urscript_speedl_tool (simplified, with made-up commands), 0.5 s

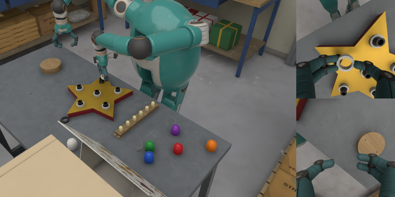R -454 804 1360, 0 100 -1, -99 0 -11, 48, tips 0 -33 129, 12 32 131, -12 32 131. L -221 871 1162, 2 100 -1, 34 -2 -94, 31, tips 0 25 130, 12 -23 131, -12 -23 131. Base. Camera 948, 1 66 75, 100 -1 0

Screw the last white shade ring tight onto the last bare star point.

right: speedl(in_tool([0.000, 0.000, 0.000, 0.00, 0.00, 0.00]), a=5)
right: rq_move(157)
right: set_thumb([0.000, 0.000, 0.000])
right: set_index([0.000, 0.000, 0.000])
right: set_middle([0.000, 0.000, 0.000])
left: speedl(in_tool([-0.021, -0.038, 0.021, 0.01, 0.01, -0.13]), a=5)
left: rq_move(221)
left: set_thumb([0.000, 0.000, 0.000])
left: set_index([0.000, 0.000, 0.000])
left: set_middle([0.000, 0.000, 0.000])
set_base([0.000, 0.000, 0.000])
